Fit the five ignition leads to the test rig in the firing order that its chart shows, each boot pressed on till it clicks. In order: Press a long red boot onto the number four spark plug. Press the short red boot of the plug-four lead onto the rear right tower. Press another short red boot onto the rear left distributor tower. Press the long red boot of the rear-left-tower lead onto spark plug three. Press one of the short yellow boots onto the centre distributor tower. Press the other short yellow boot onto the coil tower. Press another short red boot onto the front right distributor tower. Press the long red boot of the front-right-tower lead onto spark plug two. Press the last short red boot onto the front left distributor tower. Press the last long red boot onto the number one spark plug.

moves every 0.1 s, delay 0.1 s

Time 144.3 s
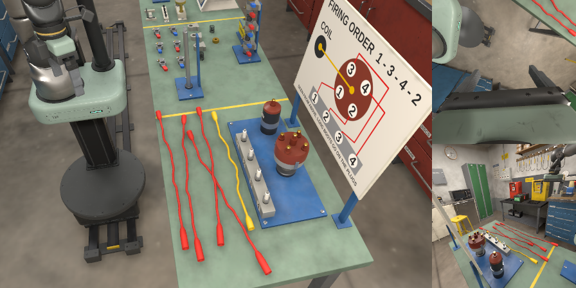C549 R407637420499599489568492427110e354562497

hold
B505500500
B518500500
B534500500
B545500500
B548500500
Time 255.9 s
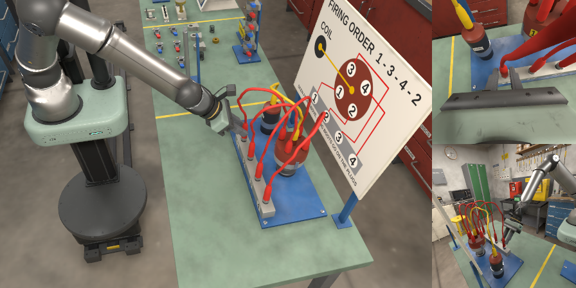C549 R522686427570570509511502401024e411587417

R487489498499500501500
R478484498498501505500
R471481497497502508500
R468482497495503511500
R469485494494504514500e489477557
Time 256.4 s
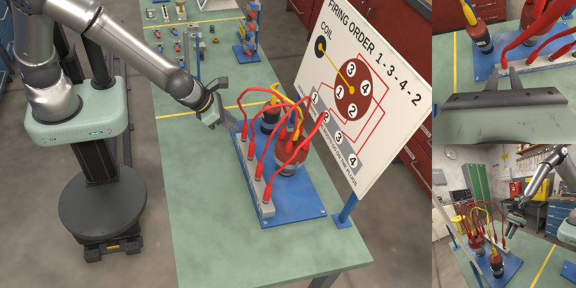C549 R512679426566575506510500400024e404577428

R469484493493504515500e488483549
R465484489493505515520
R466483490494504514500
R468484491494504513500
R475488493495503510500
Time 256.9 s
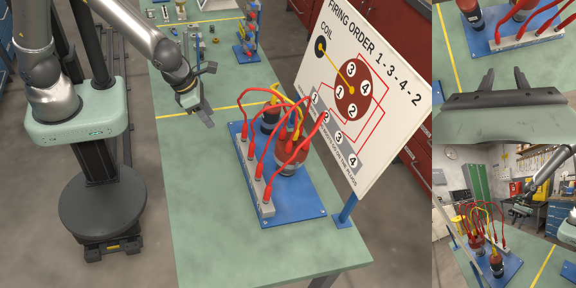C549 R494671423544589494504491400044e397568451

R483493496497502508500
R491497497
hold
hold
hold
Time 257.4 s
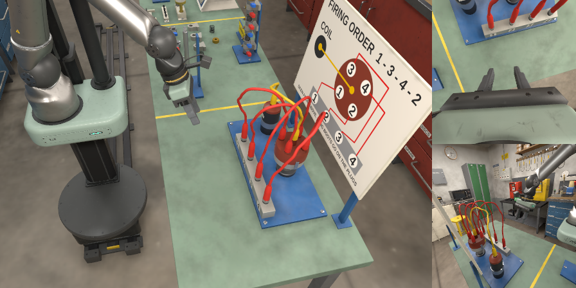C549 R486667421534593488502487401044e393566455

hold
hold
hold
hold
hold
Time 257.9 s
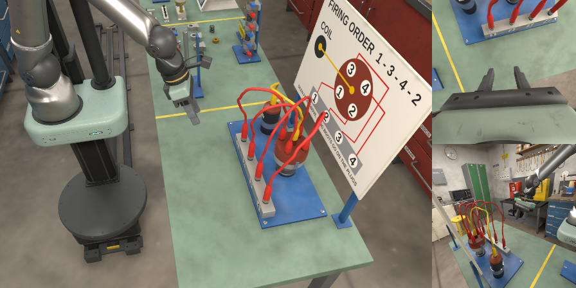C549 R486667421534593488502487401044e393566455

hold
hold
hold
hold
hold
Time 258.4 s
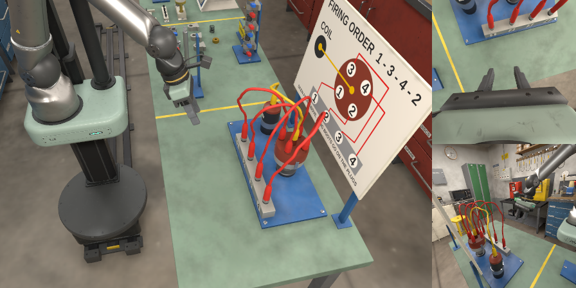C549 R486667421534593488502487401044e393566455

done
